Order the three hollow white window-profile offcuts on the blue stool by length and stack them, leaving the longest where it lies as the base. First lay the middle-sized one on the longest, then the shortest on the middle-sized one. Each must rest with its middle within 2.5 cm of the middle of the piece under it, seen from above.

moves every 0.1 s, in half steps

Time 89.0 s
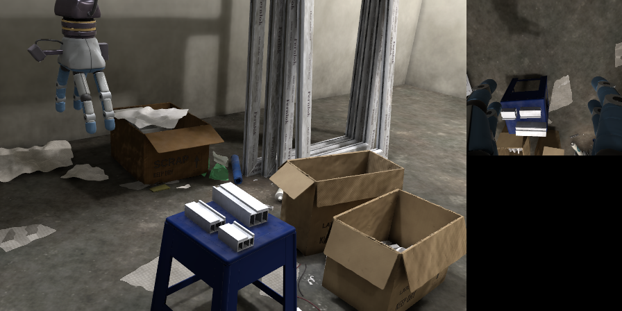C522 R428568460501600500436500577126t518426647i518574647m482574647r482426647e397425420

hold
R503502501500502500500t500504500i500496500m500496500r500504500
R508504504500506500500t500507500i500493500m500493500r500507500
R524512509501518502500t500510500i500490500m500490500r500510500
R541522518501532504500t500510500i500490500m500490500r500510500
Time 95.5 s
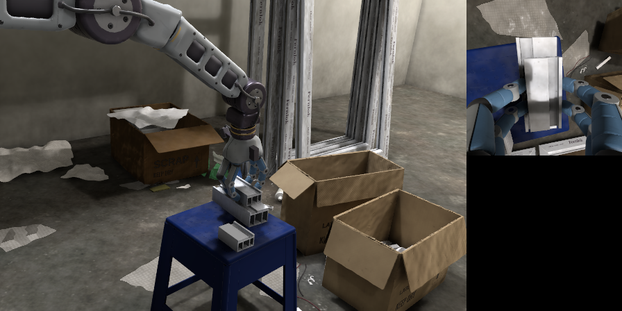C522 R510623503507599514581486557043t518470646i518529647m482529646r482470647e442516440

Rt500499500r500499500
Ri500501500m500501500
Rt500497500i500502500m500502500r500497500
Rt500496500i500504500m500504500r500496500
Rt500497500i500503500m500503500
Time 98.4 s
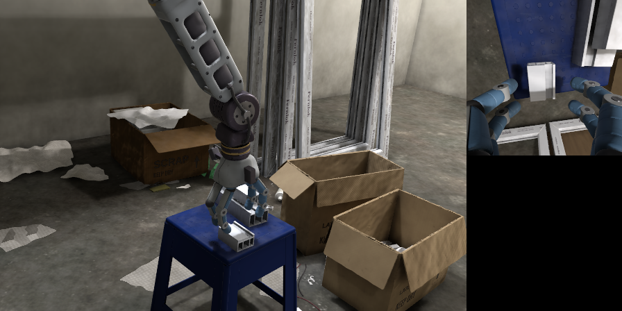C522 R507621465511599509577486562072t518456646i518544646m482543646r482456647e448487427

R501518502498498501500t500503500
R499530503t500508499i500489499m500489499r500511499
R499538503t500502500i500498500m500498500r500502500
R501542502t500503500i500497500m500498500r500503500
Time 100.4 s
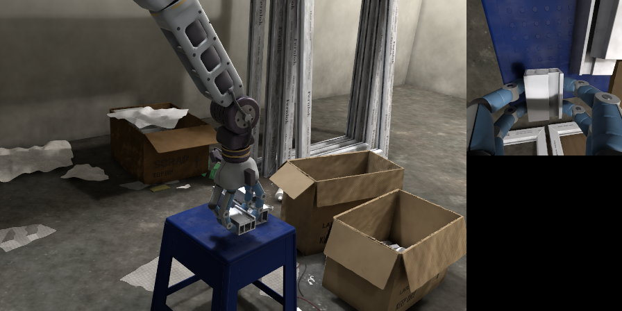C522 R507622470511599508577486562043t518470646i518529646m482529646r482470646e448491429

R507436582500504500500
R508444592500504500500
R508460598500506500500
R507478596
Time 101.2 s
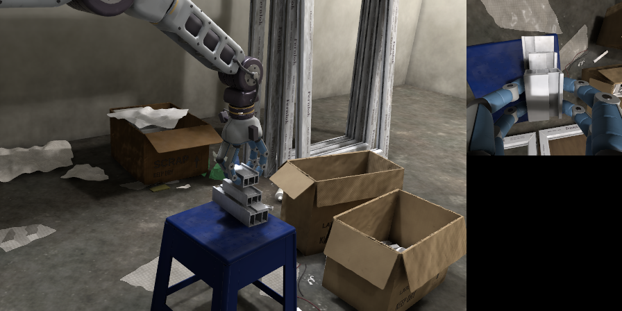C522 R510611502511599507580487558043t518470646i518529646m482529646r482470646e440505442

hold
R501500502
R500500500502500499500
hold
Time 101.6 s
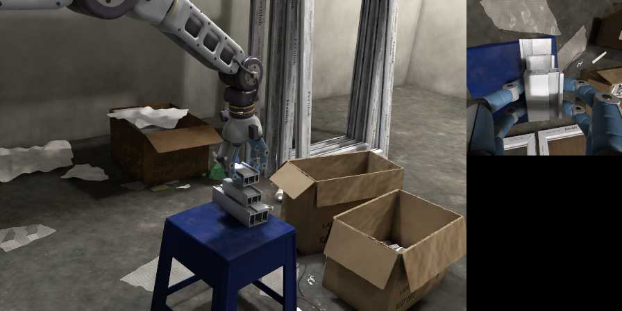C522 R510611503511599508580486558043t518470646i518529646m482529646r482470646e440507442

R500500500
hold
R502506499
R502512499
R499518498
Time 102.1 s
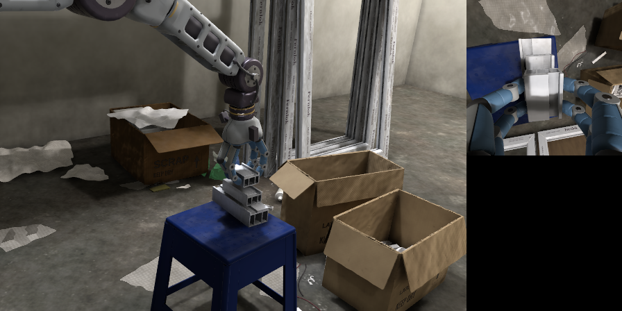C522 R510613503511599508580486558043t518470646i518529646m482529646r482470646e440508442

R500516500
R500512500
R500508500t500510498i500486497m500486497r500515497
R500506500t500503499i500495499m500495499r500505499
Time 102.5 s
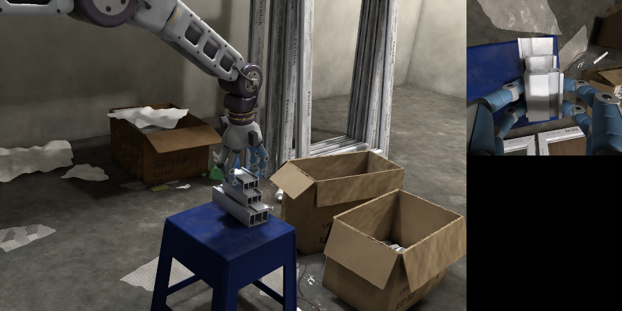C522 R510615503511599508580486558043t518470646i518529646m482529646r482470646e440510442

Rt500499500i500501500m500501500r500499500
hold
Rt500499500r500499500
Rt500499500i500501500m500501500
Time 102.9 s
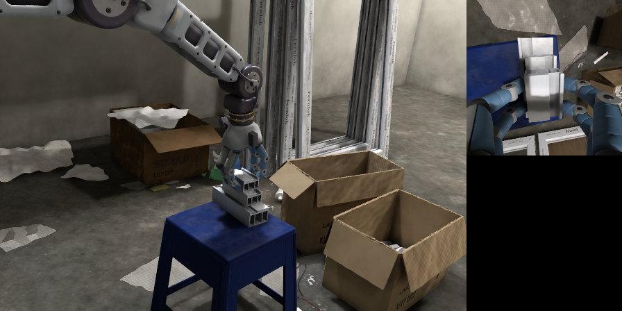C522 R510616503511599508580486558047t518468646i518531646m482531646r482468646e440510442

Rt500497500i500502500m500502500r500497500
Rt500497500i500503500m500503500r500496500
Rt500498500i500503500m500503500r500497500
hold
Rt500499500i500502500
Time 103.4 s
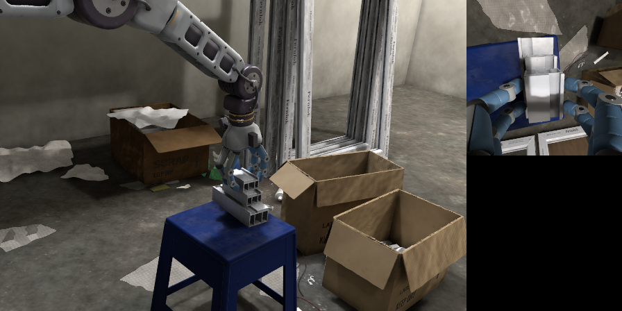C522 R510616503511599508580486558052t518465646i518534646m482534646r482465646e440510442

Rm500501500
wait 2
R500494500t500496501i500504501m500504501r500496501
R499486498t500493501i500508501m500508501r500492501
R494470494t500490500i500510500m500511500r500490500
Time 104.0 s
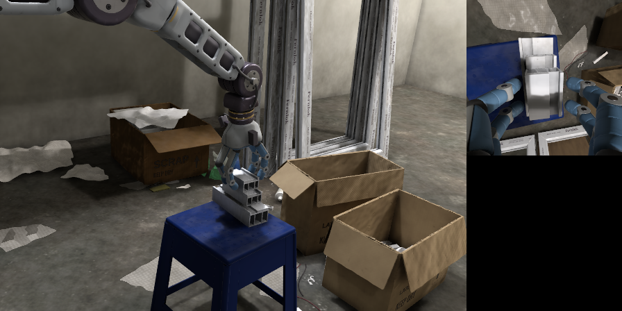C522 R510614503511599508580486558065t518459647i518540647m482540647r482460647e440509442

R488454487t500491500i500510500m500510500r500490500
R477438480
R468436472
R463432468
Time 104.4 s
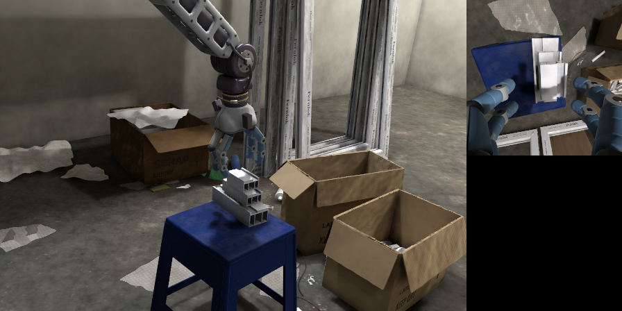C522 R505602498512599508580486558080t518452647i518548647m482548647r482452647e439491441

R462434466
R465436469
R470446472
R479462481
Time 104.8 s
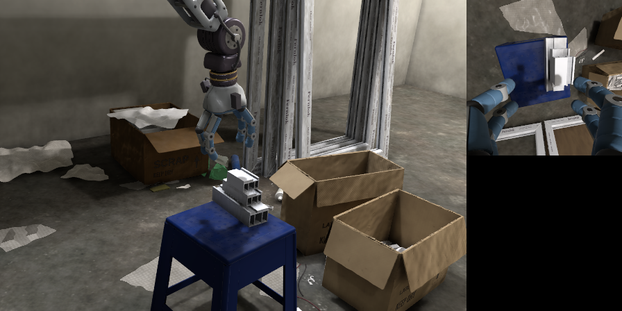C522 R498590492512599508580486558080t518452647i518548647m482548647r482452647e435473437

R489478491
R495492497
hold
hold
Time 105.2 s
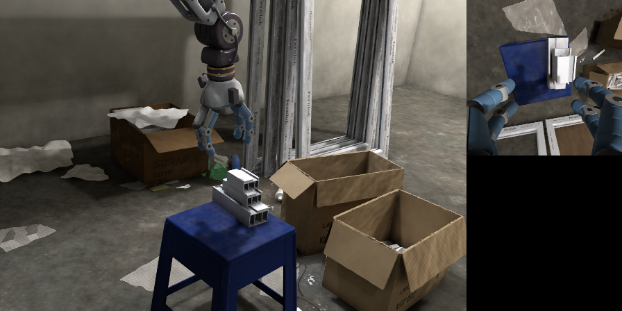C522 R497588491511599508580486558080t518452647i518548647m482548647r482452647e434469436

hold
hold
hold
hold
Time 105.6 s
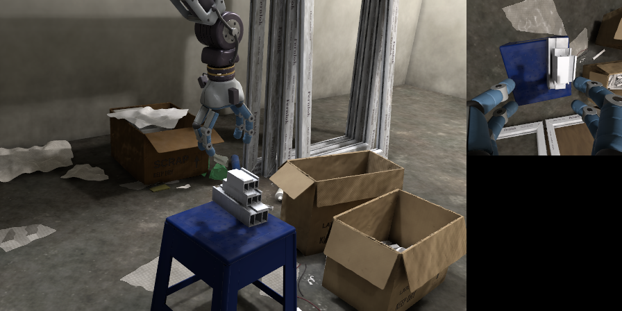C522 R497588491511599508580486558080t518452647i518548647m482548647r482452647e434469436

hold
hold
hold
hold
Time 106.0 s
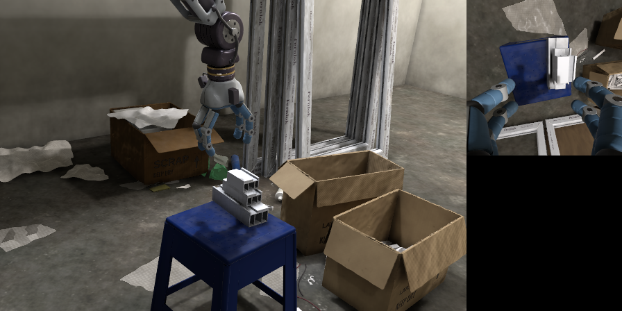C522 R497588491511599508580486558080t518452647i518548647m482548647r482452647e434469436

done
